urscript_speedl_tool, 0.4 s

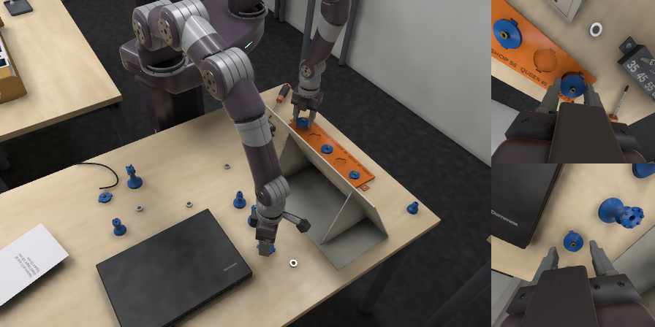R 62 895 522, 0 100 0, 24 0 97, 62. L 210 897 1011, -1 100 0, -88 -1 47, 46. Base. Camera 942, 0 75 67, 100 0 0

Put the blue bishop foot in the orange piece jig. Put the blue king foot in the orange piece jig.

speedl(in_tool([0.003, 0.000, 0.062, 0.00, 0.00, 0.01]), a=5) # right
rq_move(86) # right
speedl(in_tool([-0.002, -0.002, 0.043, -0.01, 0.00, -0.02]), a=5) # left
rq_move(155) # left
set_base([0.000, 0.000, 0.000])
